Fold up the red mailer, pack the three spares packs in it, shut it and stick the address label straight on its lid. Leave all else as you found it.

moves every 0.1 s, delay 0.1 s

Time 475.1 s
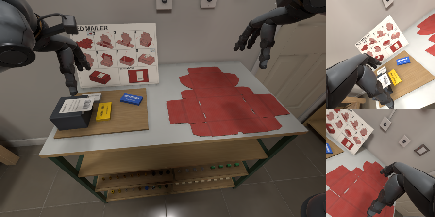C546 R568547350499600500483500599096t517487622i529606624m506607625r482607621e620518250 L444553330500600501518501402096t517513622i529394623m506393625r482393621e381544256 E490545

hold
R500499500 L500499500
R500495500e500495500 L500495500e500495500
R500490500e500489500 L500490500e500490500
R500486499e500484499 L500486500e500485500
R500482499e500481499 L500482499e500481500
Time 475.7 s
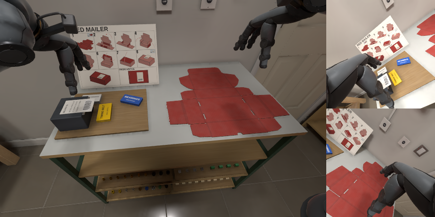C546 R568547350499600500483500599096t517487622i529606624m506607625r482607621e620517250 L444553330500600501518501402096t517513622i529394623m506393625r482393621e381543256 E490545

R500477500e500480501 L500477499e500479500
R500473500e500481503 L500474500e501477502
R500475500e500482502 L500475500e501478502
R500481500e500482501 L500480500e500481501
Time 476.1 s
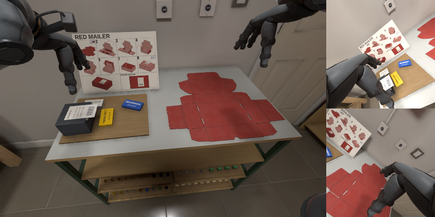C546 R568545350499600500483500599096t517487622i529606624m506607625r482607621e620517251 L444551330500600501518501402096t517513622i529394623m506393625r482393621e381542256 E490545

R500482500e500481500 L500481500e500481500
R500481500e500480500 L500482500e500481500
R500480500e500480500 L500480500e500480500
R500479500e500480501 L500479500e500480500
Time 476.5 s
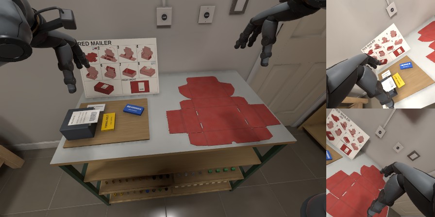C546 R568545350499600500483500599096t517487622i529606624m506607625r482607621e620517251 L444552330500600500518500402096t517513622i529394623m506393625r482393621e381542256 E490545

R500480500e500480500 L500480500e500480500
R500481500e500479499 L500481500e500480499
R500480500e500479500 L500480499e500480499
R500478500e500479500 L500478499e500479500
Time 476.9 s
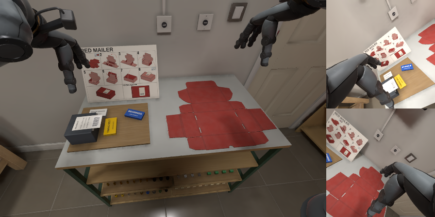C546 R568545350499600500483500599096t517487622i529606623m506607625r482607621e620517251 L444551330500600501518500402096t517513622i529394623m506393625r482393621e381542256 E490545

R500480499e500479500 L500479500e500479500
R500479499e500479499 L500480500e500479500
R500479500e500479500 L500479500e500480500
R500479500e500479500 L500479500e500479500
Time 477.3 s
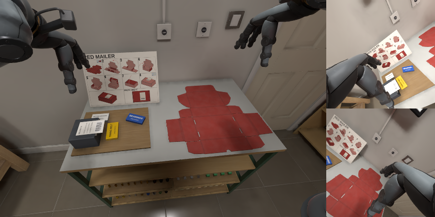C546 R568545350499600500483500599096t517487622i529606623m506607625r482607621e620517251 L444551330500600501518500402096t517513622i529394623m506393625r482393621e381542256 E490545

R500480500e500479500 L500480500e500479500
R500479500e500479500 L500479500e500479500
R500478500e500479500 L500479500e500479500
R500479500e500479500 L500479500e500479500
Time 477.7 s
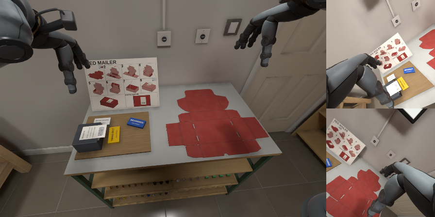C546 R568545350499600500483500599096t517487622i529606623m506607625r482607621e620517251 L444551330500600501518501402096t517513622i529394623m506393625r482393621e381542256 E490545

R500480500e500479500 L500479500e500479499
R500480500e500479500 L500479500e500479500
R500482500e500478499 L500482499e499481499
R500485500e499477497 L500486499e499482498
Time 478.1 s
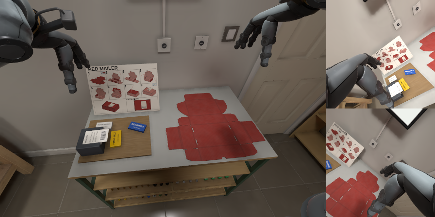C546 R568546350499600500483500599096t517487622i529606623m506607625r482607621e620517251 L444552330500600501518501402096t517513622i529394623m506393625r482393621e381543256 E490545

R499489500e499484498 L500490500e499487498
R499495499e500493499 L499495500
hold
hold
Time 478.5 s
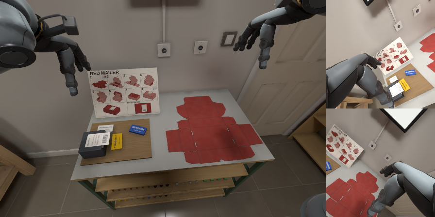C546 R568547350499600500483500599096t517487622i529606623m506607625r482607621e620518251 L444553330500600501518501402096t517513622i529394623m506393625r482393621e381544255 E490545

hold
hold
hold
B500500502
B500500507
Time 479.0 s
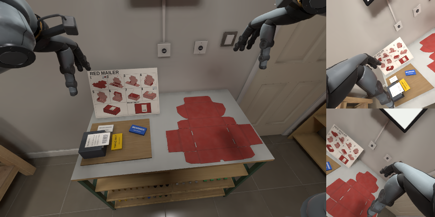C546 R568547350499600500483500599096t517487622i529606623m506607625r482607621e620518250 L444553330500600501518501402096t517513622i529394623m506393625r482393621e381544255 E490545

B500500514
B500500522
B500500529
R498499500 B500500536
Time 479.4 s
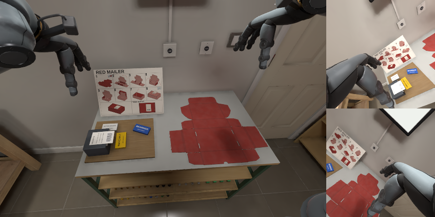C546 R568547350499600500483500599096t517487622i529606623m506607625r482607621e619518250 L444553330500600501518501402096t517513622i529394623m506393625r482393621e381544255 E490545

B500500542
B500500547
L499500499 B500500552
B500500557
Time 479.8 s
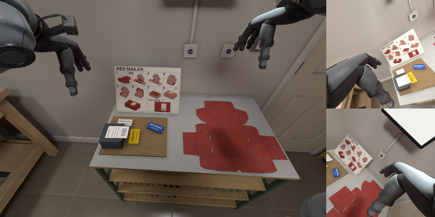C546 R568547350499600500483500599096t517487622i529606623m506607625r482607621e620518251 L444553330500600501518500402096t517513622i529394623m506393625r482393621e381544255 E490545

R499500500 B500500563
B500500567
L499499500 B500500571
B500500575
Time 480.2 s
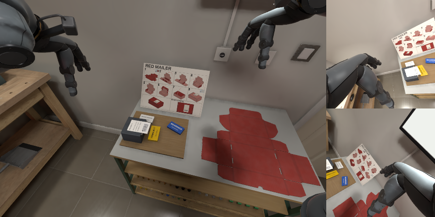C546 R568547351499600500483500599096t517487622i529606623m506607625r482607621e620518251 L444553330500600500518500402096t517513622i529394623m506393625r482393621e381544255 E490545

B500500578
L499500499 B500500581
B500500583
R499499500 B500500585
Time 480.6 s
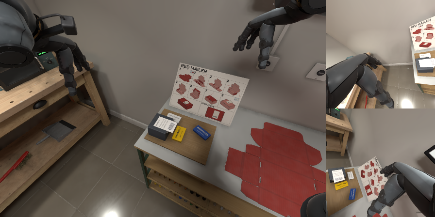C546 R568547351499600500483500599096t517487622i529606623m506607625r482607621e620519251 L443553330500600500518500402096t517513622i529394623m506393625r482393621e381544255 E490545

B500500586
B500500585
B500500584
B500500584
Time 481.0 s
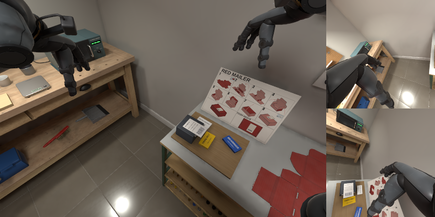C546 R567547351499600500483500599096t517487622i529606623m506607625r482607621e620519251 L443553330500600500518500402096t517513622i529394623m506393625r482393621e381544255 E490545

B500500583
B500500580
B500500578
B500500574
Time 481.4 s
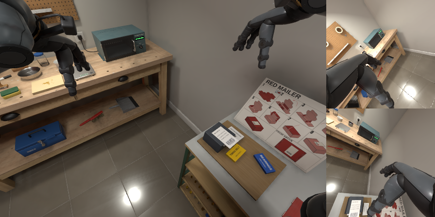C546 R567547351499600500483500599096t517487622i529606623m506607625r482607621e620519251 L443553330500600501518500402096t517513622i529394623m506393625r482393621e381544255 E490545

B500500570
R501500499 B500500566
B500500561
B500500556
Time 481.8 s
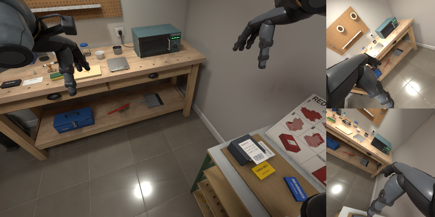C546 R568547351499600500483500599096t517487622i529606623m506607625r482607621e620519251 L443553330500600501518500402096t517513622i529394623m506393625r482393621e381544255 E490545

L501500500 B500500550
B500500544
R501500499 B500500538
L501499500 B500500532
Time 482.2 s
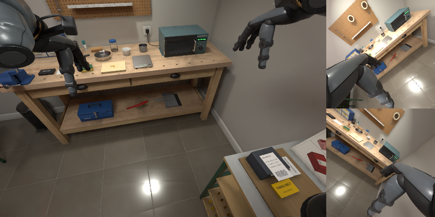C546 R568547351500600500483500599096t517487622i529606623m506607625r482607621e620518251 L443553330500600501518501402096t517513622i529394623m506393625r482393621e381544255 E490545

B500500525
R501499500 B500500519
R502499500 L501500500 B500500512
L502500500
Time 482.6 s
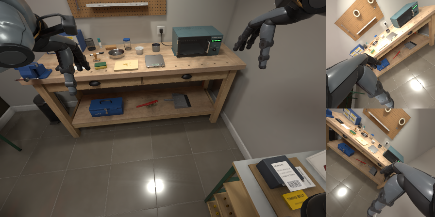C546 R568547350500600500483500599096t517487622i529606623m506607625r482607621e620518251 L444553330500600501518501402096t517513622i529394623m506393625r482393621e381544255 E490545

B495500500
L501500500 B486500499
B474500499
R501498494 B464500499
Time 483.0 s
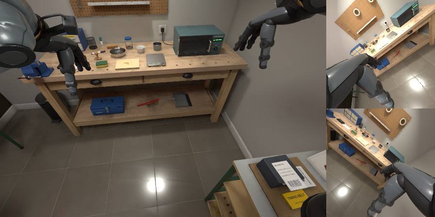C546 R568548350500600500483500599096t517487622i529606623m506607625r482607621e620518249 L444554330500600500518500402096t517513622i529394623m506393625r482393621e381544253 E490545

B454500499
B446500500
B440500500
B437500500
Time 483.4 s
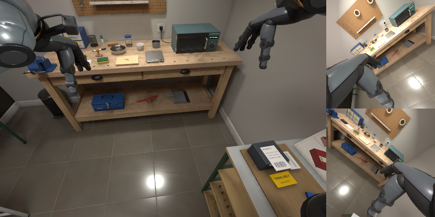C546 R568547350499600500483500599096t517487622i529606623m506607625r482607621e620518250 L444553330500600501518500402096t517513622i529394623m506393625r482393621e381544256 E490545

B434500499
B433500499
B435500499
B439500499
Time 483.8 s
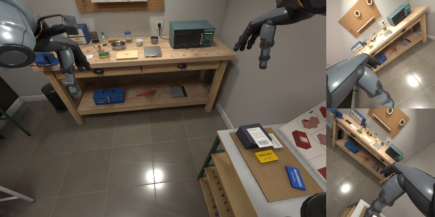C546 R568547350499600500483500599096t517487622i529606623m506607625r482607621e620518251 L444553330500600501518501402096t517513622i529394623m506393625r482393621e381544256 E490545

B444500500
B451500500
B460500500
B470500500
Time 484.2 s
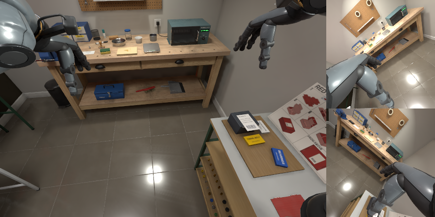C545 R568547351499600501483499599096t517487622i529606623m506607625r482607621e619518251 L444553330500600501518501402096t517513622i529394623m506393625r482393621e381544257 E490545

B480500500
hold
hold
hold
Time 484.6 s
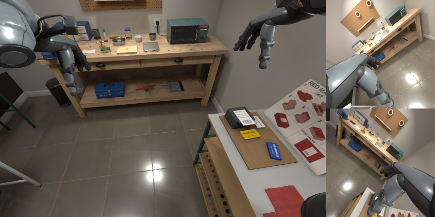C545 R568547351499600501483499599096t517487622i529606623m506607625r482607621e620518251 L444553330500600501518501402096t517513622i529394623m506393625r482393621e381544256 E490545

hold
hold
hold
hold
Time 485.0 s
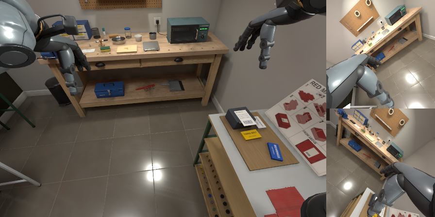C546 R568547350499600500483500599096t517487622i529606623m506607625r482607621e620518251 L444553330500600501518501402096t517513622i529394623m506393625r482393621e381544256 E490545

hold
hold
hold
hold
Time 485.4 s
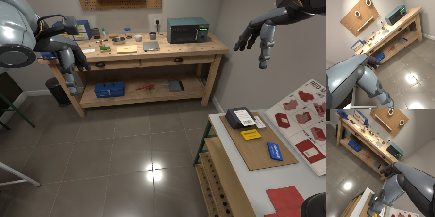C546 R568547350499600500483500599096t517487622i529606623m506607625r482607621e620518250 L444553330500600500518500402096t517513622i529394623m506393625r482393621e381544255 E490545

B500500497
B500500492
B500500484
B500500477
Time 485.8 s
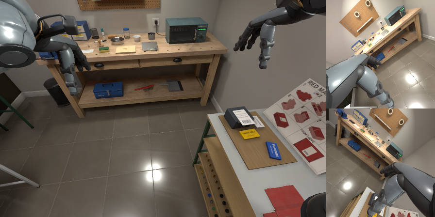C546 R568547350500600500483500599096t517487622i529606623m506607625r482607621e620518251 L444553330500600501518501402096t517513622i529394623m506393625r482393621e381544256 E490545

L502500501 B500500471
R502500499 B500500465
B500500459
B500500454
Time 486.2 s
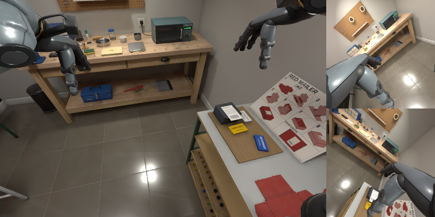C546 R568547350500600500483500599096t517487622i529606623m506607625r482607621e620518250 L444553330500600501518501402096t517513622i529394623m506393625r482393621e381544256 E490545

B500500449
R501500500 B500500444
L501500500 B500500440
B500500434
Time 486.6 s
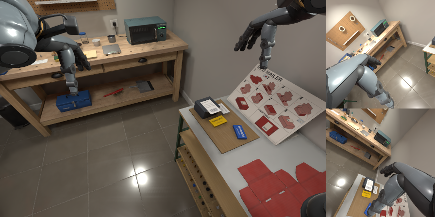C546 R569547350500600500483500599096t517487622i529606623m506607625r482607621e620518250 L444553330500600501518500402096t517513622i529394623m506393625r482393621e381544256 E490545

B500500430
B500500426
B500500424
B500500421
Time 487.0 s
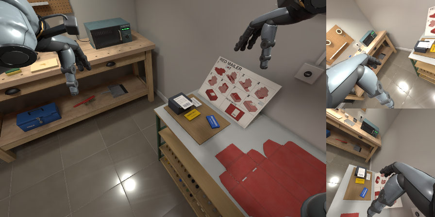C546 R569547350499600500483500599096t517487622i529606623m506607625r482607621e620518250 L444553330500600501518500402096t517513622i529394623m506393625r482393621e381544256 E490545

B500500419
L501499500 B500500417
R501500499 B500500414
B500500414
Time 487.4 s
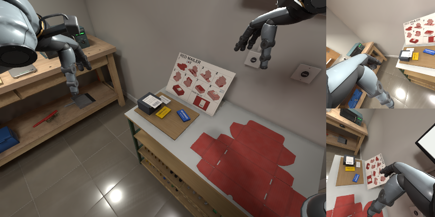C546 R569547350499600500483500599096t517487622i529606623m506607625r482607621e620517249 L444553330500600500518500402096t517513622i529394623m506393625r482393621e381544256 E490545

B500500414
B500500415
B500500415
B500500417
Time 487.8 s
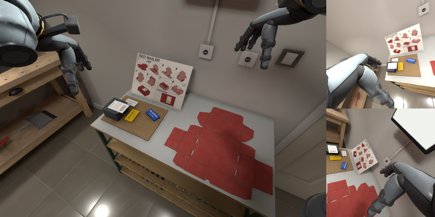C546 R569547350499600500483500599096t517487622i529606623m506607625r482607621e619517249 L444553330500600500518500402096t517513622i529394623m506393625r482393621e381544256 E490545

B500500418
B500500421
B500500423
L499500499 B500500426
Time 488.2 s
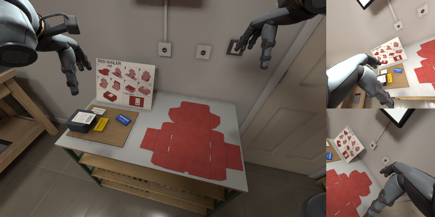C546 R569547350499600500483500599096t517487622i529606623m506607625r482607621e619517249 L444553330500600500518500402096t517513622i529394623m506393625r482393621e381544256 E490545

B500500430
B500500435
R499499500 B500500439
B500500444
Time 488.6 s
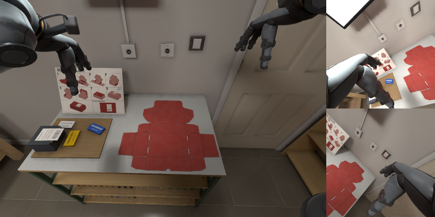C546 R569547350499600500483500599096t517487622i529606623m506607625r482607621e619518250 L444553330500600501518500402096t517513622i529394623m506393625r482393621e381544256 E490545

R499500500 B500500449
B500500455
L499500499 B500500461
B500500467
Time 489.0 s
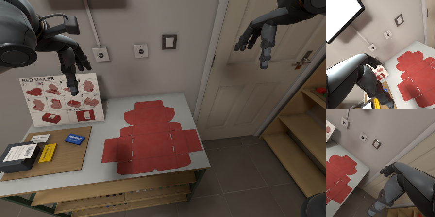C546 R569547350499600500483500599096t517487622i529606623m506607625r482607621e619518250 L444553330500600500518500402096t517513622i529394623m506393625r482393621e381544256 E490545

R498500500 B500500473
L499500500 B500500479
B500500485
R499499500 L498500500 B500500491
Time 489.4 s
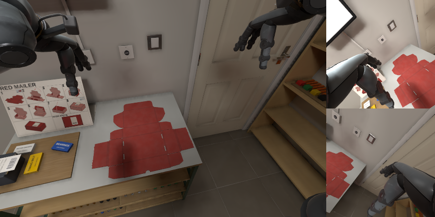C546 R568547350499600500483500599096t517487622i529606623m506607625r482607621e620518250 L444553330500600501518501402096t517513622i529394623m506393625r482393621e381544256 E490545

hold
hold
hold
B500500500 E504502
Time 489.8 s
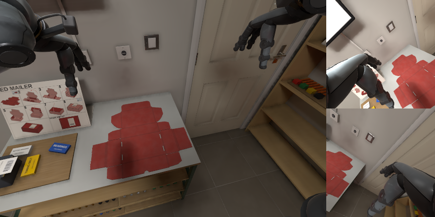C546 R568547350499600500483500599096t517487622i529606623m506607625r482607621e620518250 L444553330500600501518501402096t517513622i529394623m506393625r482393621e381544256 E490545

E520509
E537517
E541519
E529514
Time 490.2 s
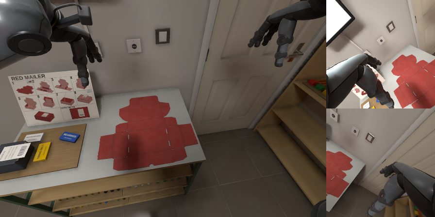C549 R585545341499600500497500600096t517487622i529606623m506607625r482607621e622516235 L459552338500600501504501400096t517513622i529394623m506393625r482393621e386542273 E498549

hold
hold
hold
hold
hold
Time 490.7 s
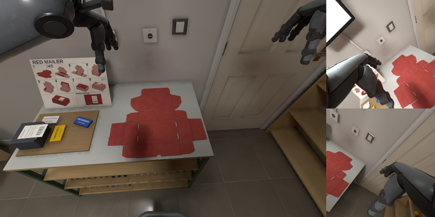C550 R588545339499600500500500600096t517487622i529606623m506607625r482607621e622516231 L462551340500600501501501400096t517513622i529394623m506393625r482393621e388542277 E500550

hold
B501500502
B508500512
B515500525
R498501504 B518501531
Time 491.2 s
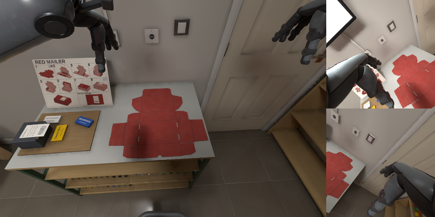C550 R588545339499600501500499600096t517487622i529606623m506607625r482607621e622516233 L462551340500600501501501400096t517513622i529394623m506393625r482393621e387542278 E500550

R497502506 L497503505 B512500522
L498501502
R501498494
hold
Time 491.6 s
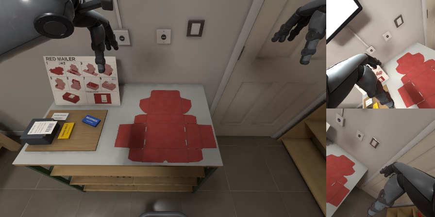C550 R588545339500600500500500600096t517487622i529606623m506607625r482607621e623516230 L462552339501600500501500400096t517513622i529394623m506393625r482393621e389542275 E500550

hold
hold
hold
hold
